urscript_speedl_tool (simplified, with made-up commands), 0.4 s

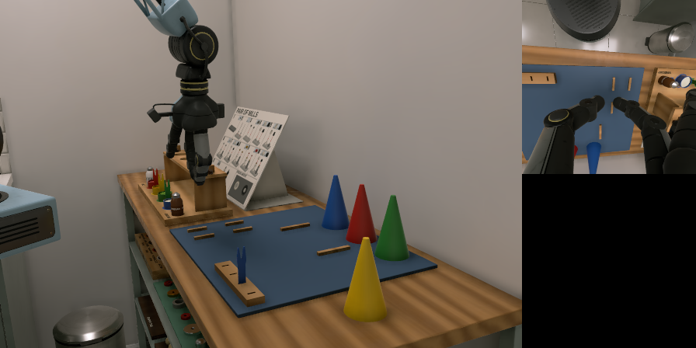R -153 230 1064, -5 99 11, -39 -12 91, 14, tips 0 -20 176, 30 124 157, 0 17 178, -30 123 159. Base. Camera 411, -1 22 98, 100 4 0

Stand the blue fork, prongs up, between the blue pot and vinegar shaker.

speedl(in_tool([0.000, -0.300, -0.018, -0.03, 0.00, 0.00]), a=5)
rq_move(232)
set_thumb([0.000, 0.000, 0.000])
set_index([0.000, 0.000, 0.000])
set_middle([0.000, 0.000, 0.000])
set_ring([0.000, 0.000, 0.000])
set_base([0.000, 0.000, 0.000])
